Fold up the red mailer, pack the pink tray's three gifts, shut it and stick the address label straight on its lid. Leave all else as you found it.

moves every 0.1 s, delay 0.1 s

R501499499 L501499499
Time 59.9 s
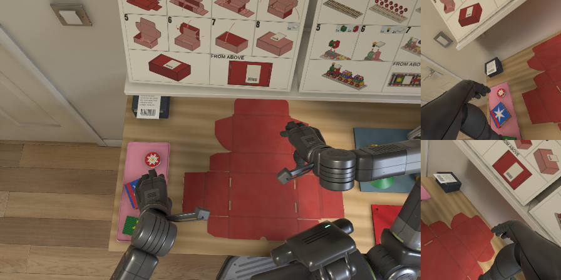C571 R554723318500600500474500597096t515488623i521606624m504606625r487607622l472604602e637690305 L470727288500600500525500403096t515512623i521394624m504394625r487393622l472396602e440703198

R501496498e498501503 L502495498
R502488497501500500500e496500506 L502488497501500500500e505485493
R502478496e495496507 L502478497e508471489
R503471496501500501500e495490505 L502471496501500501500e510462488
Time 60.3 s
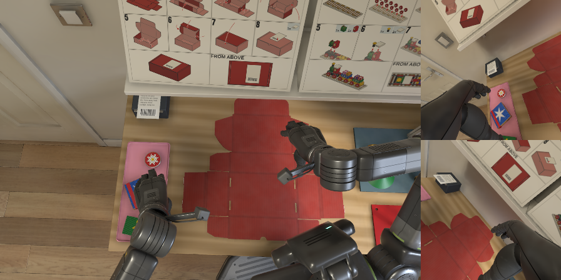C571 R554720317500600501474500597096t515488623i521606624m504606625r487607622l472604602e637690306 L470724288500600501525501403096t515512623i521394624m504394625r487393622l472396602e440701197

R502467497e494487503 L502467497e510458491
R501471500e496485501 L501470499e509460493
R501476501e497484499 L501475501e507464494
R501479501e498483498 L500478501e506467495
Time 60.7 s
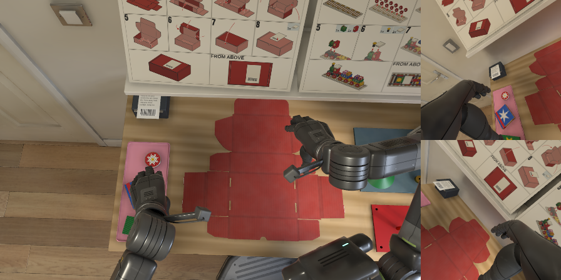C571 R554708316499600501474499597096t515488623i521606624m504606625r487607622l472604602e635685307 L470713286499600501525501403096t515512623i521394624m504394625r487393622l472396602e444686193

R501479501e499483497 L501478501e505468495
R501478501500500500500e498483498 L501477501e505468496
R501480501e498485499 L501480501e505468497
R501485501499500500500e498488500 L501485502500500500500e503471498
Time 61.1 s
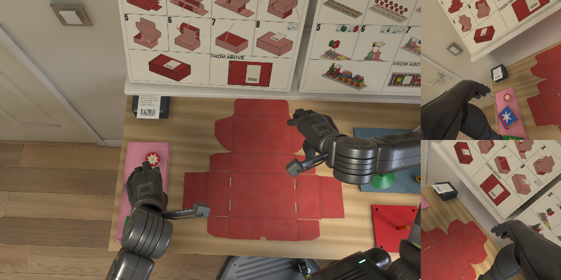C571 R554700317500600501474499597096t515488623i521606624m504606625r487607622l472604602e634679306 L470704287499600501525501403096t515512623i521394624m504394625r487393622l472396602e446673191

R500494502e498496502 L501493502499500500500e501482500
L501499501e500493501
R501501501
hold
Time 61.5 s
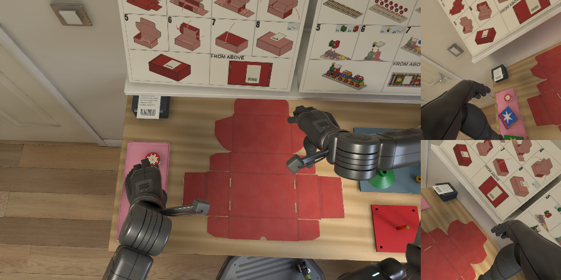C571 R553699317500600500474500597096t515488623i521606624m504606625r487607622l472604602e634677307 L470703288499600500525500403096t515512623i521394624m504394625r487393622l472396602e447665191

hold
hold
B498501498
B490504489
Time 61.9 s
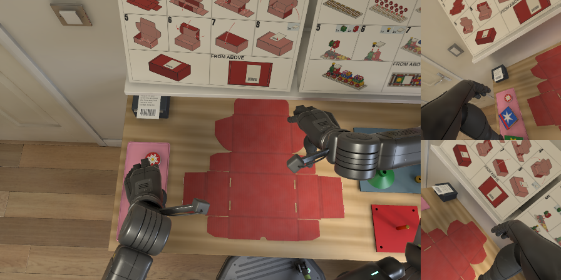C571 R554698317500600500475500597096t515488623i521606624m504606625r487607622l472604602e634677306 L470702288499600500525500403096t515512623i521394624m504394625r487393622l472396602e447665191

B479508476
B467513462
B457517451
B448521442
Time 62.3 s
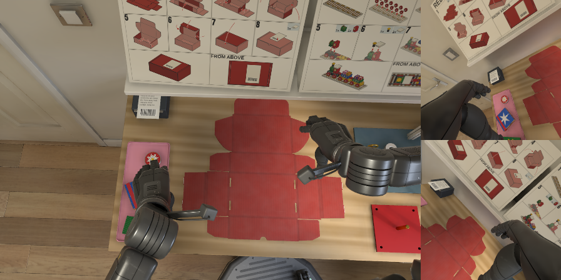C571 R561698308500600500482500598096t515488623i521606624m504606625r487607622l472604602e639676294 L475702286499600500517500402096t515512623i521394624m504394625r487393622l472396602e445665190

B443524435
B440526431
B439527429
B441525432
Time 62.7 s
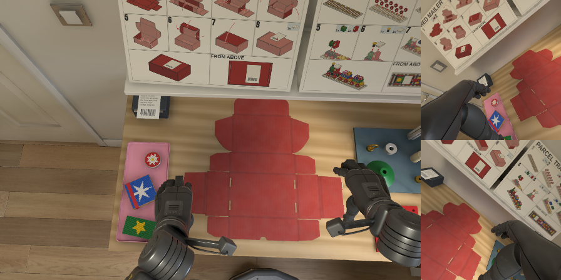C571 R577698278500600500504500600096t515488623i521606624m504606625r487607622l472604602e650677244 L488702274499600500496500400096t515512623i521394624m504394625r487393622l472396602e438665188

B445524436
B451520444
B459517453
B469512465
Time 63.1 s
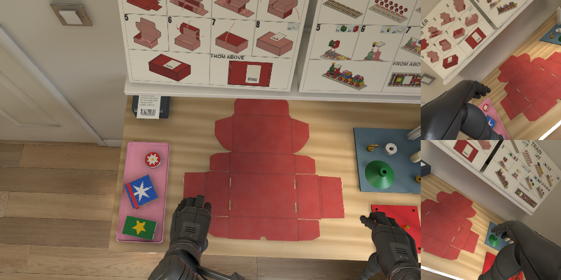C571 R583698254500600500519500598096t515488623i521606624m504606625r487607622l472604602e651677214 L495702264499600500481500402096t515512623i521394624m504394625r487393622l472396602e434665188

B481508478
B493503491
hold
hold
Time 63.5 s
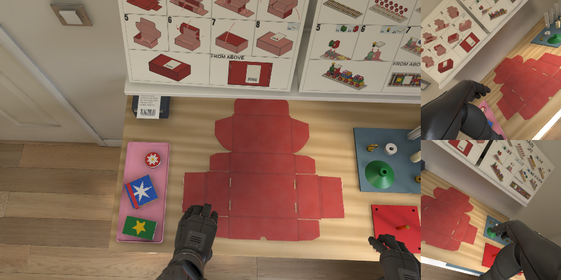C571 R585698246500600500525500597096t515488623i521606624m504606625r487607622l472604602e650677198 L497702261499600500475500403096t515512623i521394624m504394625r487393622l472396602e431665188

hold
hold
hold
hold
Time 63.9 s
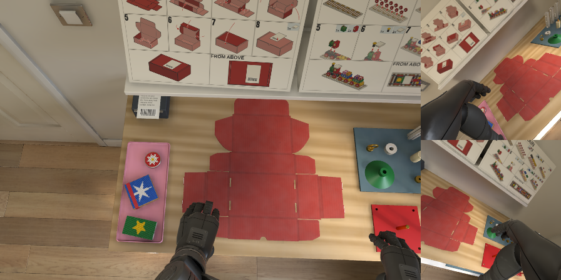C571 R585698247500600500524500597096t515488623i521606624m504606625r487607622l472604602e650677199 L498702262499600500475500403096t515512623i521394624m504394625r487393622l472396602e431665188

hold
hold
hold
L498499500500499500500
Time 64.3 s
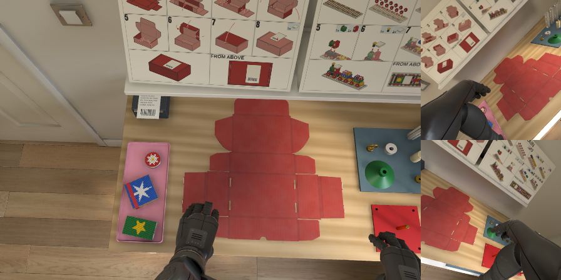C571 R585698247500600500524500597096t515488623i521606624m504606625r487607622l472604602e650677199 L498702262499600500475500403096t515512623i521394624m504394625r487393622l472396602e431665188

L492498502501498499500
L482499505501495498500
L473500509502493496500
L464503512502491495500e483522492
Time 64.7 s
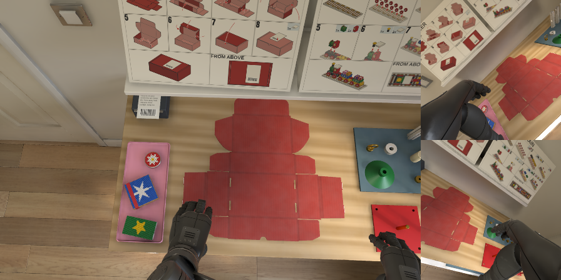C571 R585698247500600500524500597096t515488623i521606624m504606625r487607622l472604602e650677199 L492702264502600501481502402096t515512623i521394624m504394625r487393622l472396602e428669187

L458507514502490494500e481528492
L453513515501488494500e480534493
L452520516500488493500e480542497
L453528517499488493500
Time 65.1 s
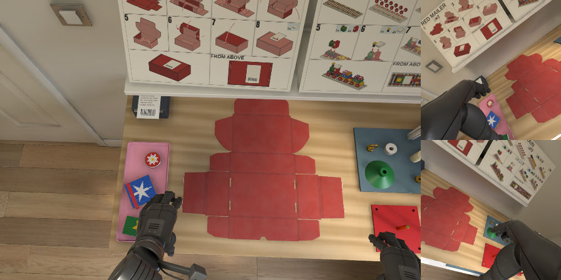C571 R585698247500600500524500597096t515488623i521606624m504606625r487607622l472604602e650677199 L477706269510599504494504400096t515512623i521394624m504394625r487393622l472396602e422678185

L458536518497490493500
L467544520496491494500e488553512
L478549522495493495500e494552520
L491553524495496497500e498552526
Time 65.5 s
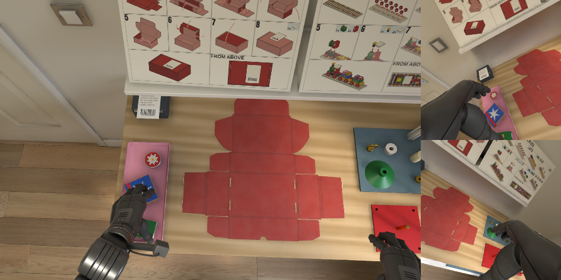C571 R585698247500600500524500597096t515488623i521606624m504606625r487607622l472604602e650677199 L461723278520598501508499400096t515512623i521394624m504394625r487393622l472396602e415702189

L504553525494499498500e504550531
L518551526494501500500e511545537
L528547526495503503500e517538541
L536539526496505505500e521529542
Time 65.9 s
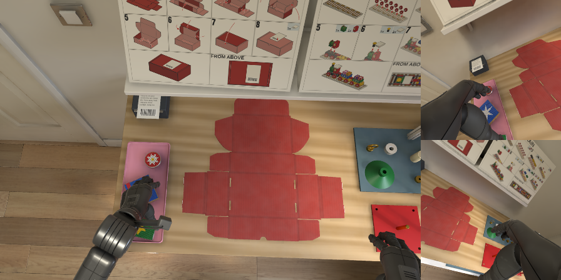C571 R585698247500600500524500597096t515488623i521606624m504606625r487607622l472604602e650677199 L464741287522597494508492401096t515512623i521394624m504394625r487393622l472396602e417716199

L540533524497507507500e524522542
L542525522498507508500e525516539
L541518519500507509500e525509536
L538512516501507509500e524503532
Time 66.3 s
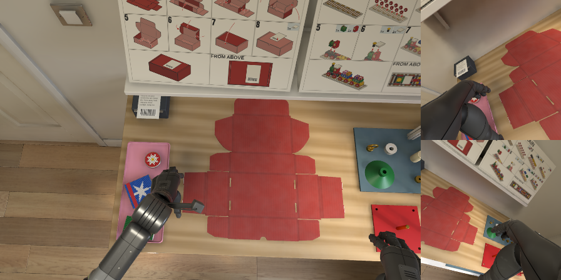C571 R586698247500600500525500597096t515488623i521606624m504606625r487607622l472604602e650677199 L478754296512599488501488401096t515512623i521394624m504394625r487393622l472396602e427726215

L534507514502506509500e523500528
L528503511502505508500e520498523
L522501507502504506500e516498517
L515500504501503504500e511497512
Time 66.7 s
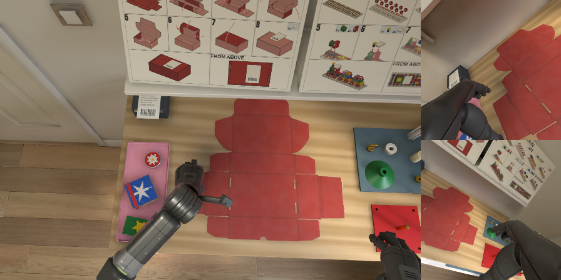C571 R585698247500600500525500597096t515488623i521606624m504606625r487607622l472604602e650676199 L490757302500599489494489401096t515512623i521394624m504394625r487393622l472396602e435726226

L509498502501502502500e506499506
hold
hold
hold
hold
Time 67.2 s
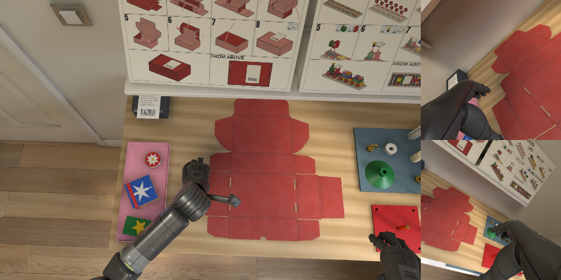C571 R585698247500600500524500597096t515488623i521606624m504606625r487607622l472604602e650676199 L493757303497599490492490401096t515512623i521394624m504394625r487393622l472396602e438726229

hold
hold
L501497498
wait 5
R498500498500499502500
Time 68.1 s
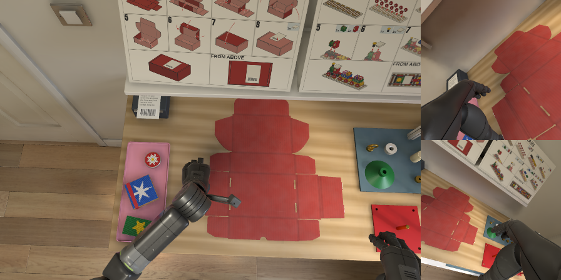C571 R585698247500600500524500597096t515488623i521606624m504606625r487607622l472604602e650676199 L493757303497599490492490401096t515512623i521394624m504394625r487393622l472396602e438726229

R495502498499498504500
R491505498497497506500
R487507498496496508500e500505503
R483508497495495511500e501505502
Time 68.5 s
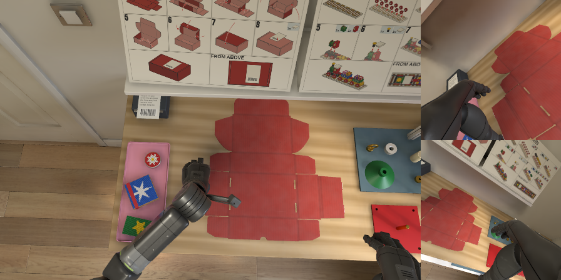C571 R582700247493600497521505598096t515488623i521606624m504606625r487607622l472604602e650678200 L493757303497599490492490401096t515512623i521394624m504394625r487393622l472396602e438726229

R480509496494495514500e503506501
R477509495493495517500e504509502
R473508493492494519500e503513505
R469506491491494522500e504515505
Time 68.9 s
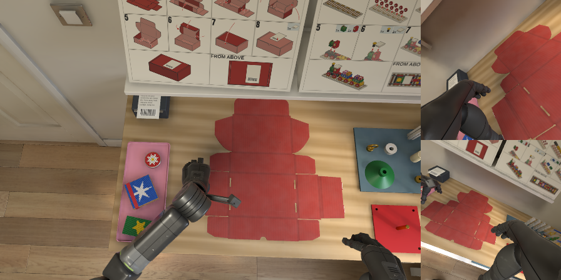C571 R572704245473595487511517598096t515488623i521606624m504606625r487607622l472604602e652681200 L493757303497599490492490401096t515512623i521394624m504394625r487393622l472396602e438726229

R467503490489494525500e504516505
R466500489488495528500e504516504
R465494488486496530500e505518504
R466489488485498532500e506521504
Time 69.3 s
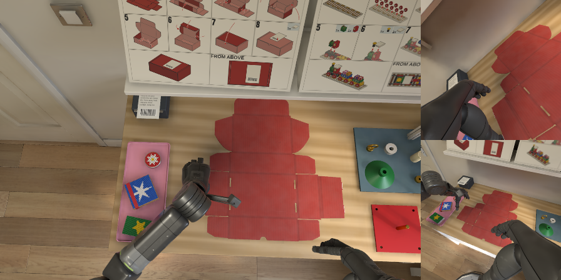C571 R557704241444577470495534594096t515488623i521606624m504606625r487607622l472604602e653688202 L493757303497599490492490401096t515512623i521394624m504394625r487393622l472396602e438726229

R468481490483499535500e506523504
R471474493481501537500e506525504
R475467498479503539500e506525503
R482462504477505541500e506526502
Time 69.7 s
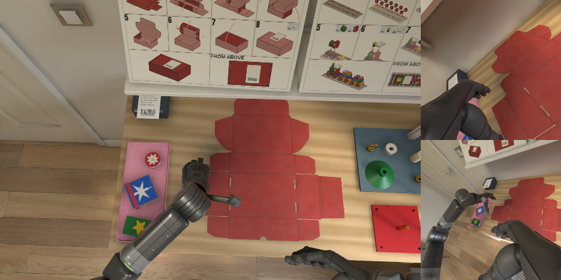C571 R545695238419541457479547586096t515488623i521606624m504606625r487607622l472604602e655694203 L493757303497599490492490401096t515512623i521394624m504394625r487393622l472396602e438726229

R491458512475507542500e506526501
R502458521473509542500e506527500
R513459531471512542500e506528499
R523463541468515543500e506529498
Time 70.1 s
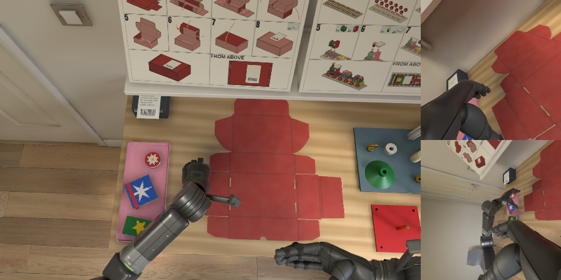C571 R542677244410478463457556571096t515488623i521606624m504606625r487607622l472604602e657703204 L493757303497599490492490401096t515512623i521394624m504394625r487393622l472396602e438726229

R535471552466517543500e505530498
R546484561464519542500e504530497
R556500566463521541500
R564517569461523540500
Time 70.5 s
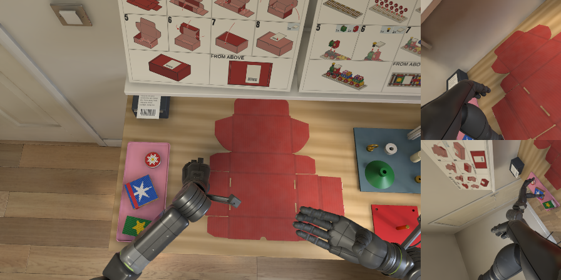C571 R560666270440421512438555556096t515488623i521606624m504606625r487607622l472604602e659717203 L493757303497599490492490401096t515512623i521394624m504394625r487393622l472396602e438726229

R570537568459525538500e504529493
R572556565455524539500e502527494
R564568559449519544500
R545564548451511550500e491515505
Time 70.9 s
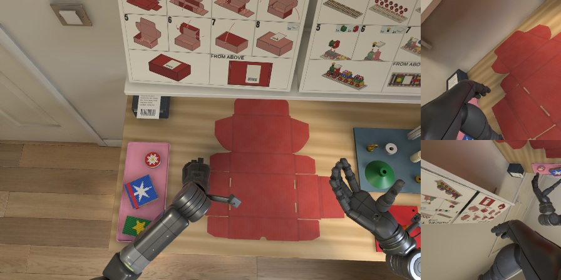C571 R585681295488424564428551547096t515488623i521606624m504606625r487607622l472604602e660725200 L493757303497599490492490401096t515512623i521394624m504394625r487393622l472396602e438726229

R523552536457505552500e486508511
R510543528463504551500e484504513
R502538521468503550500e484501514
R497534516471504548500e485499513
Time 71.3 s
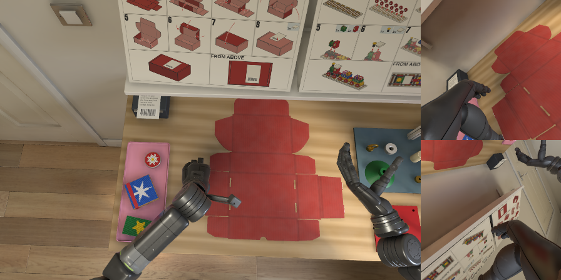C571 R596706312532485594406509534096t515488623i521606624m504606625r487607622l472604602e655730205 L493757303497599490492490401096t515512623i521394624m504394625r487393622l472396602e438726229

R492530513473504547500e485498513
R489526510475505545500e485497512
R486523507476506544500e485497512
R485522505477508543500e485498511
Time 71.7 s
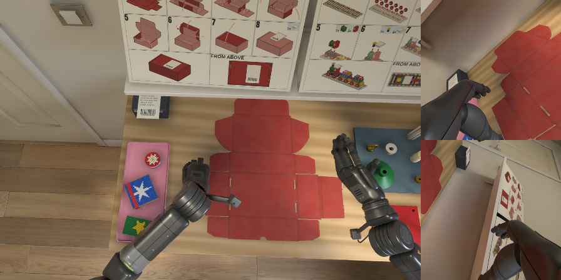C571 R593718316533532589414471542096t515488623i521606624m504606625r487607622l472604602e651730208 L493757303497599490492490401096t515512623i521394624m504394625r487393622l472396602e438726229

R485520504477509541500e485498510
R484519502478510539500e485498509
R486519501477511537500e486497509
R492526498475515532500e486497509
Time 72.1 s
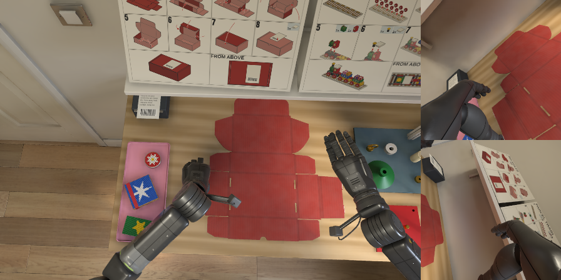C571 R585729317511573567448447567096t515488623i521606624m504606625r487607622l472604602e644728213 L493757303497599490492490401096t515512623i521394624m504394625r487393622l472396602e438726229

R502533495472519524500e487496508
R510536490472519514500e489495507
R514533486474517508500e492495505
R514529483476516505500
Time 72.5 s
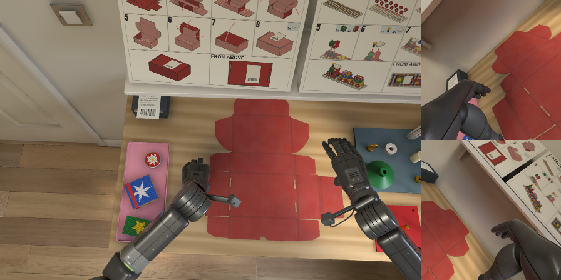C571 R586742314503592539476463590096t515488623i521606624m504606625r487607622l472604602e640727215 L493757303497599490492490401096t515512623i521394624m504394625r487393622l472396602e438726229

R512524482479514503500
R510521482481512502500
R509517482483511502500
R507513483485510501500
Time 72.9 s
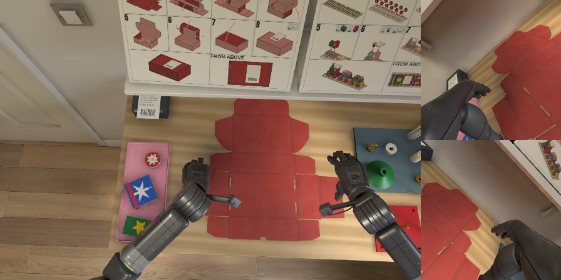C571 R591753306503600508496492600096t515488623i521606624m504606625r487607622l472604602e638727216 L493757303497599490492490401096t515512623i521394624m504394625r487393622l472396602e438726229

R505510485487508501500e495494503
R504507487490506500500
R504505490492505500500
R503503492494504500500
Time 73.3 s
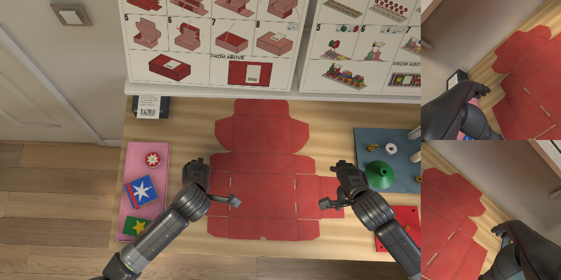C571 R592757300503600493506506600096t515488623i521606624m504606625r487607622l472604602e637725217 L493757303497599490492490401096t515512623i521394624m504394625r487393622l472396602e438726229

R502502495
hold
R501499498
R501498499500500500500
hold
